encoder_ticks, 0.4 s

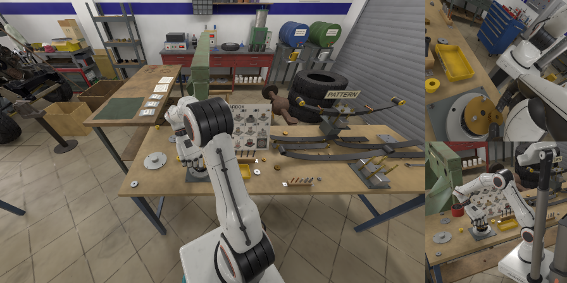R joints -3 31 92 -39 114 140, 511 -5 67, 0 0 -100, -99 -10 0, 13, tips 24 42 154, 25 89 156, 9 64 89, -14 60 80, -31 60 72. Torso joints 508. Base. Camera 17 122 720, 66 -31 -69, -42 -91 0
2016,2401,3098,1599,3350,3635,13,24,42,154,25,89,156,9,64,89,-14,60,80,-31,60,72,508,0,0,2048

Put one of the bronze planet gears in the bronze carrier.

2016,2407,3101,1605,3338,3642,0,25,54,149,27,76,149,9,64,90,-15,60,80,-30,59,73,508,0,0,2048
